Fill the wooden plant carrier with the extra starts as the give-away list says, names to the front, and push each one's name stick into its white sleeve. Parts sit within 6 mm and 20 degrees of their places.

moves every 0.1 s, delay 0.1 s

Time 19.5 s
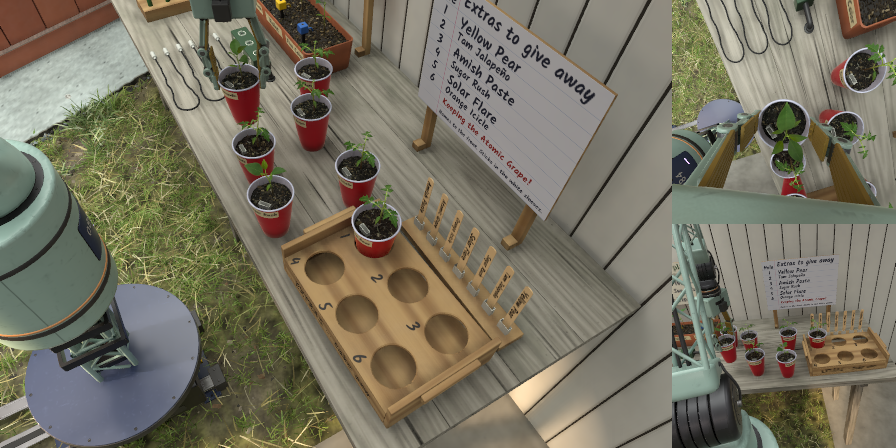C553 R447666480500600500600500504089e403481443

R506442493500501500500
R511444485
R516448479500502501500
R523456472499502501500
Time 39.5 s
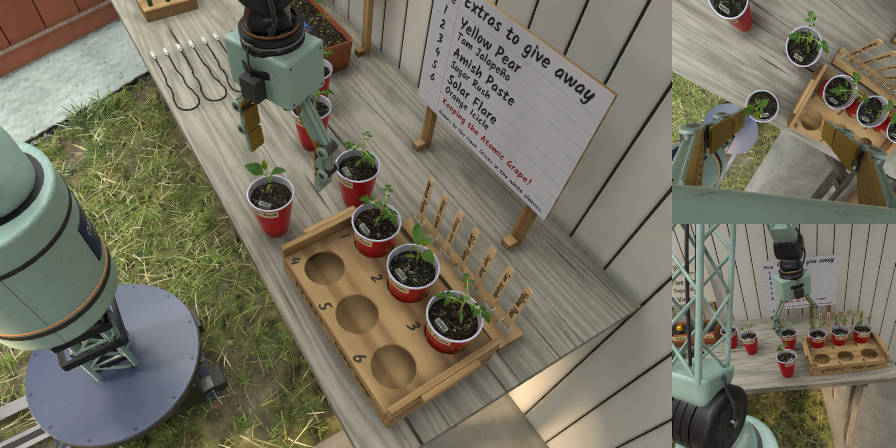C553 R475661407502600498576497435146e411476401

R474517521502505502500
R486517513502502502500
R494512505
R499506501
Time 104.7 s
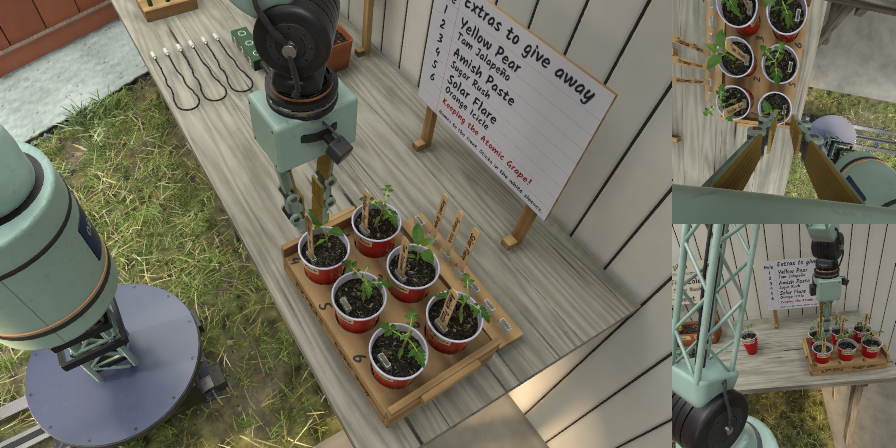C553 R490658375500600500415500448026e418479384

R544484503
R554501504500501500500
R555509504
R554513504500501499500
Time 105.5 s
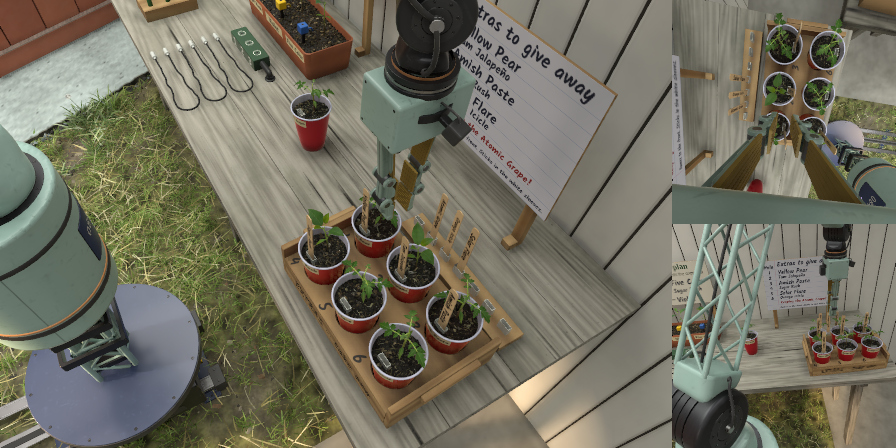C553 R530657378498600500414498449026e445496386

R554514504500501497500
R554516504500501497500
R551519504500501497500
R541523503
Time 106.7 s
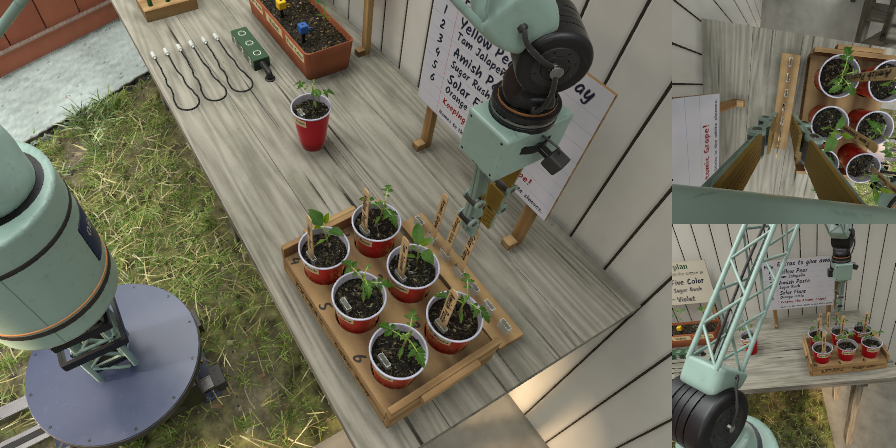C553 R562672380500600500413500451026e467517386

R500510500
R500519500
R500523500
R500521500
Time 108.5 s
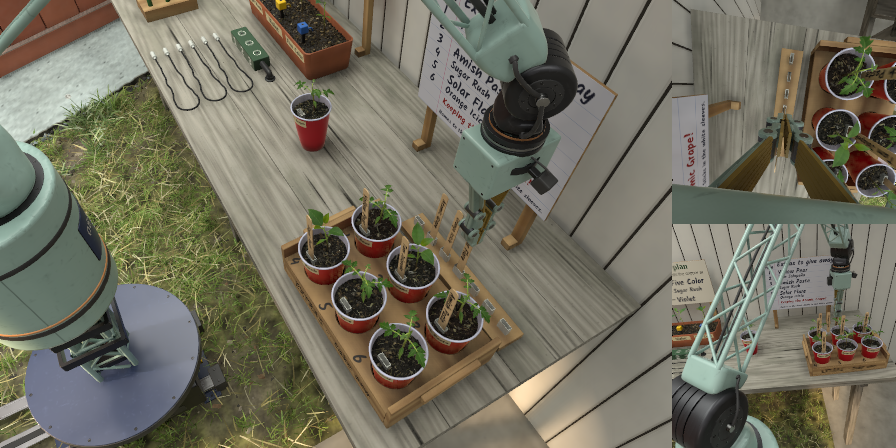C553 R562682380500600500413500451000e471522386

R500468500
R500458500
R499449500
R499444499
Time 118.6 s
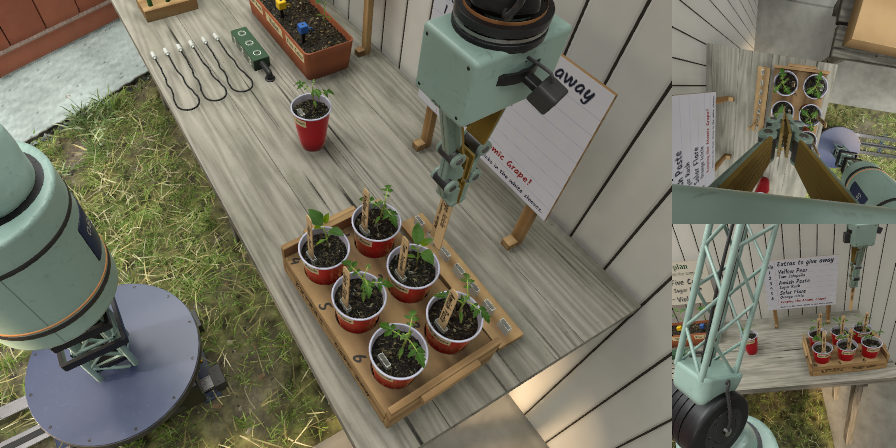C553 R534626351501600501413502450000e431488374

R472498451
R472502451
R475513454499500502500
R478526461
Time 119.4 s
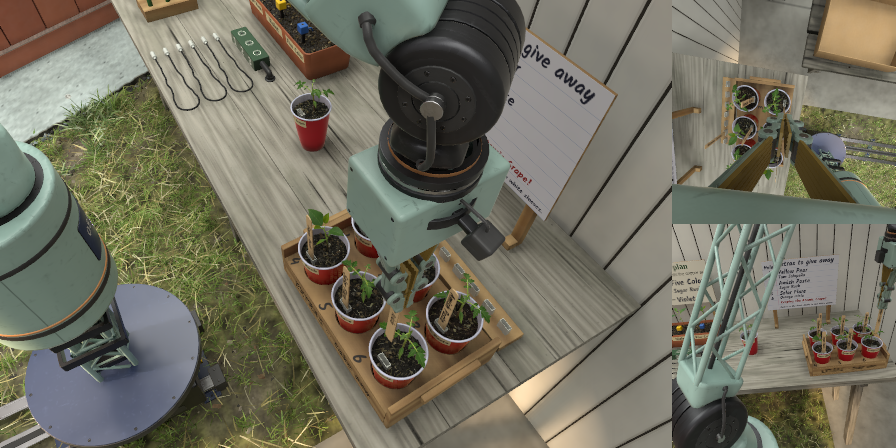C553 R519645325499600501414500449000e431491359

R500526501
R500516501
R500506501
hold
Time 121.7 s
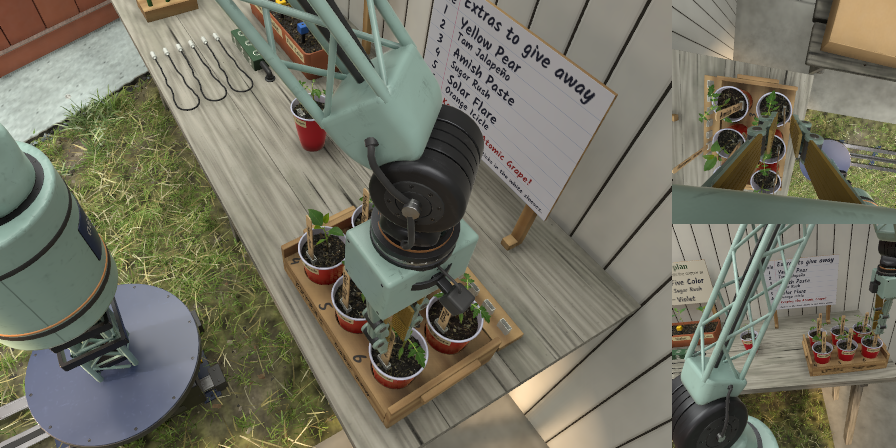C553 R519665325500600500414500448026e441498356

R500474500500500500540
R498465499500500500540
R490460493500500500531
R479463487
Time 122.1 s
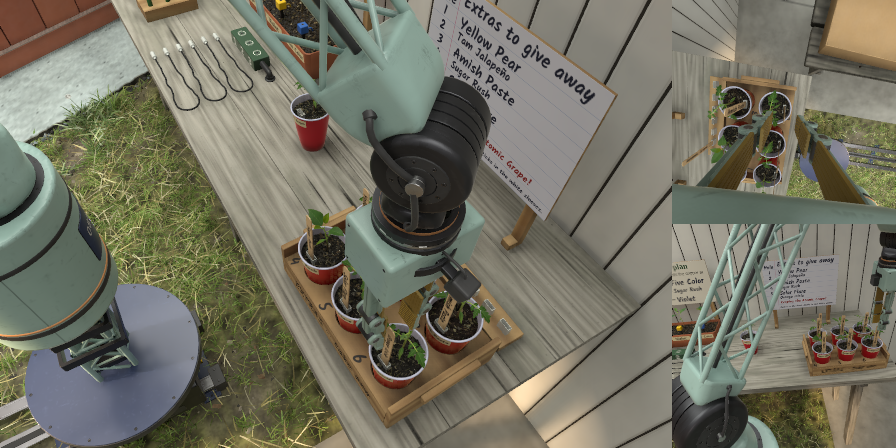C553 R519654325500600500414500448060e433492358

R468471480
R462479477
R461487477
R466491479
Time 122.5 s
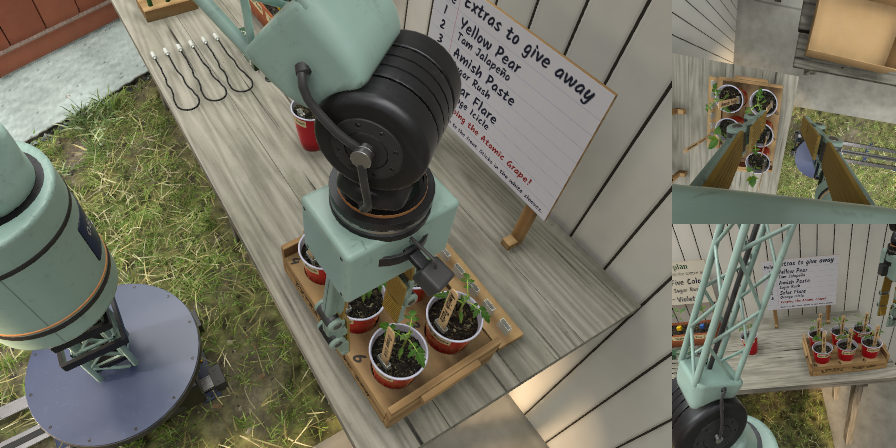C553 R504642316501600500414501448070e420485357

R474493484
R484496490
R492499495
hold
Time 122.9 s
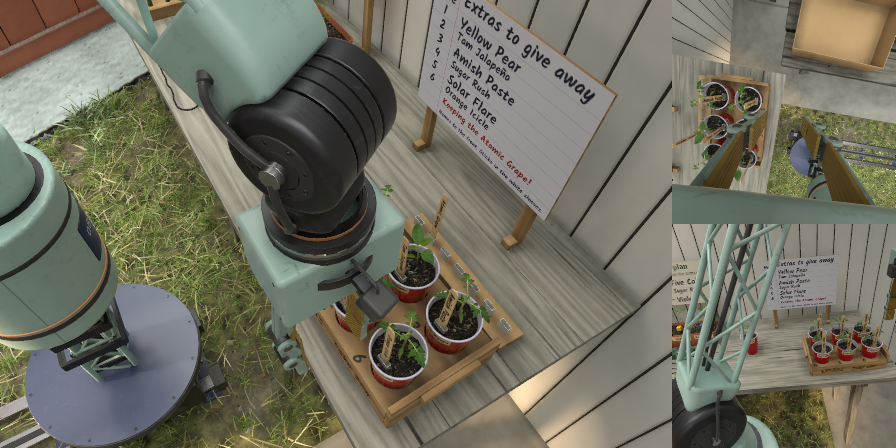C553 R496640311501600501414501448070e414482355

hold
hold
hold
hold
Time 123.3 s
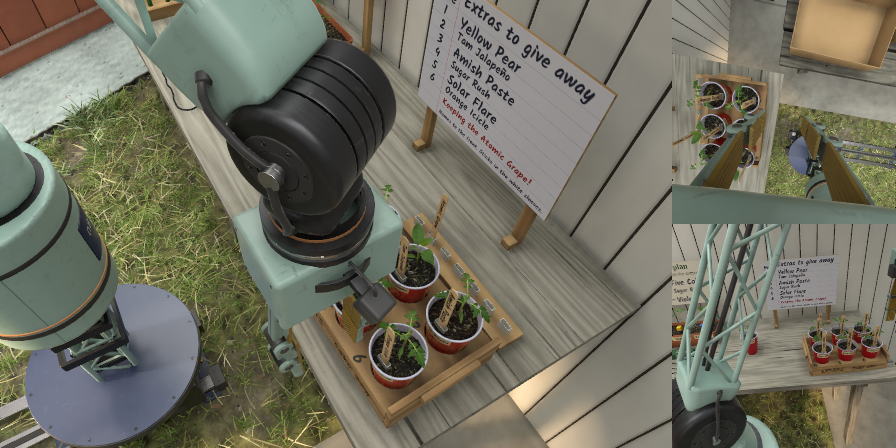C553 R496640311500600500414500448070e415482355

hold
hold
hold
hold
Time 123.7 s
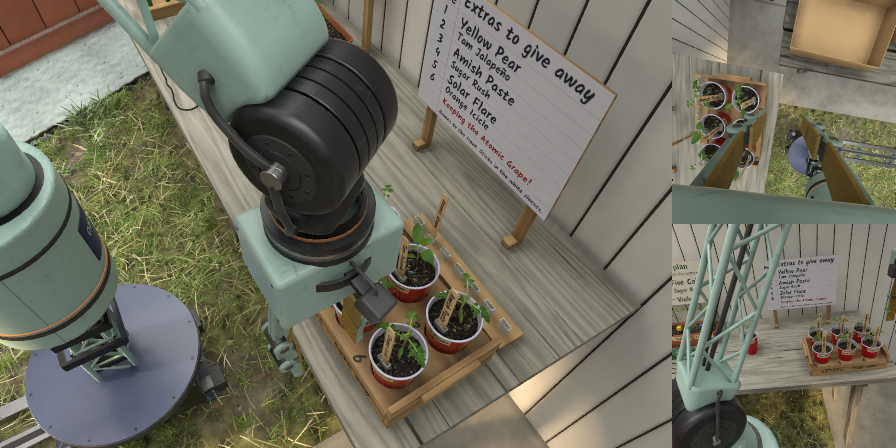C553 R496640311500600500414500448070e415483356

hold
hold
hold
hold
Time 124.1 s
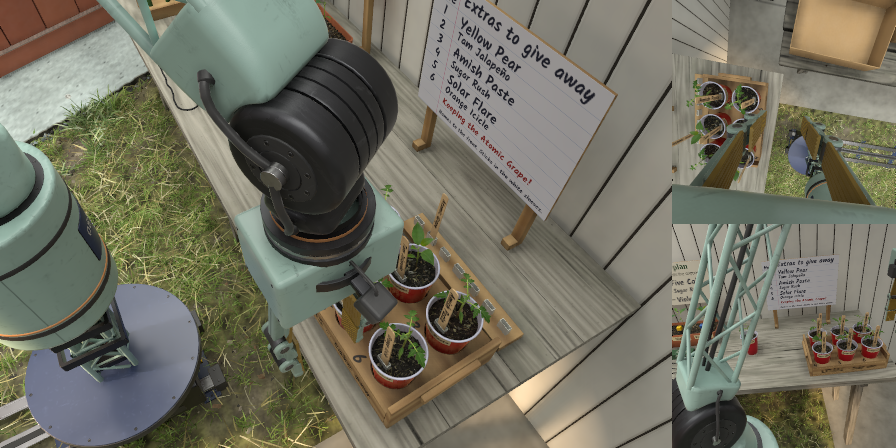C553 R496640311500600500414500448070e415483356

done
